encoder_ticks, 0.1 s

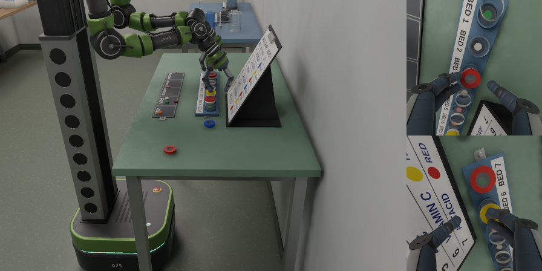R joints -29 -2 96 -30 -62 -132, 487 -57 80, 5 -1 -100, -98 21 -5, 46, tips 0 -32 145, 12 30 146, -12 31 146. L joints -15 -10 106 -20 -60 -148, 461 151 88, 2 0 -100, 98 20 2, 47, tips 0 32 145, 12 -31 147, -12 -32 147. Torso joints 795. Base. Camera 500 -1462 655, -5 87 -49, 100 4 -2
1718,2029,3140,1705,1338,542,46,0,-32,145,12,30,146,-12,31,146,1872,1936,3254,1817,1369,361,47,0,32,145,12,-31,147,-12,-32,147,795,0,0,2048

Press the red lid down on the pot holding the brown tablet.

1719,2033,3102,1696,1366,561,46,0,-32,145,12,31,146,-12,31,146,1883,1963,3227,1815,1383,352,47,0,32,145,12,-31,147,-12,-32,147,795,0,0,2048
